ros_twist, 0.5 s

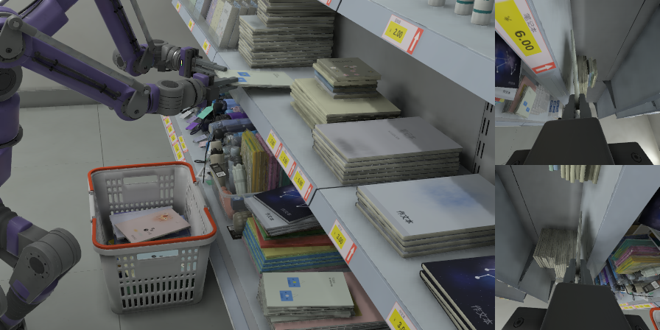R 308 650 504, 15 99 -8, -5 -7 -100, 7. L 228 719 503, 100 -4 -5, 5 6 100, 7. Camera 1156 -722 1040, -45 78 -43, 86 51 3

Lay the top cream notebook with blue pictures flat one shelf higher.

right_twist: {linear: {x: 0.003, y: 0.006, z: -0.052}, angular: {x: 0.08, y: -0.09, z: 0.00}}
right_gripper: {position: 0.000}
left_twist: {linear: {x: 0.002, y: 0.007, z: -0.054}, angular: {x: 0.08, y: -0.08, z: -0.01}}
left_gripper: {position: 0.000}
